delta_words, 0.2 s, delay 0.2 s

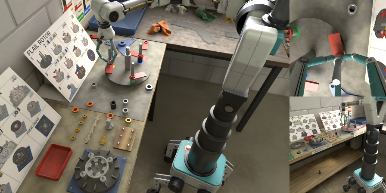R -145 738 954, 7 100 3, -72 3 70, 21, tips 0 -15 198, 16 10 199, -14 9 199. Base. Camera 1624, 4 73 68, 100 -5 0

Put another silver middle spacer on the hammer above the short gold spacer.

R left 1 up 1 tipaway 0 open 2t500499500i502501500m499500501 B500500500
